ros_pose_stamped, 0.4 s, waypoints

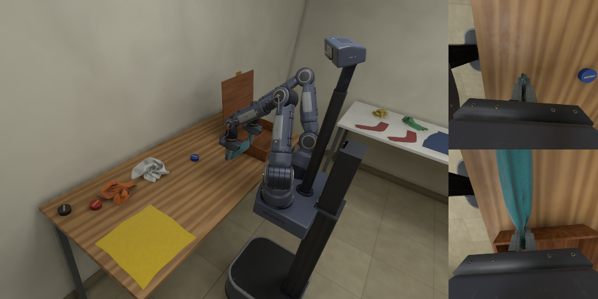R 408 -182 146, -1 0 -100, 100 0 -1, 8. L 409 56 145, 0 1 -100, 100 -1 0, 5. Base. Camera -204 1127 1006, 43 -72 -55, -81 -57 11
right_pose: {position: {x: 0.4077, y: -0.1823, z: 0.1457}, orientation: {x: -0.709, y: -0.705, z: 0.003, w: 0.002}}
right_gripper: {position: 0.0080}
left_pose: {position: {x: 0.4093, y: 0.0560, z: 0.1450}, orientation: {x: -0.710, y: -0.704, z: -0.001, w: 0.003}}
left_gripper: {position: 0.0052}
base: {forward: 0.0000, left: 0.0000, turn_left: 0.000}

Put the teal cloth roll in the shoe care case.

right_pose: {position: {x: 0.4074, y: -0.1828, z: 0.1458}, orientation: {x: -0.712, y: -0.702, z: 0.001, w: 0.000}}
right_gripper: {position: 0.0062}
left_pose: {position: {x: 0.4093, y: 0.0557, z: 0.1451}, orientation: {x: -0.711, y: -0.704, z: -0.001, w: 0.002}}
left_gripper: {position: 0.0028}
base: {forward: 0.0000, left: -0.0073, turn_left: -0.001}
